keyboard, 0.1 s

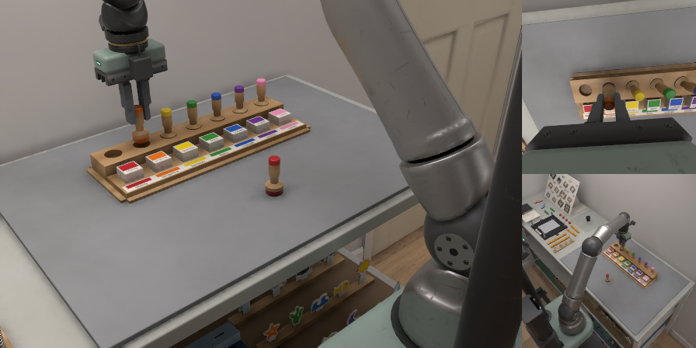R -221 410 897, 0 100 0, 77 0 64, 17. Camera 1371, -1 51 86, 100 1 0

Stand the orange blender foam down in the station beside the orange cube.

> f2 x9
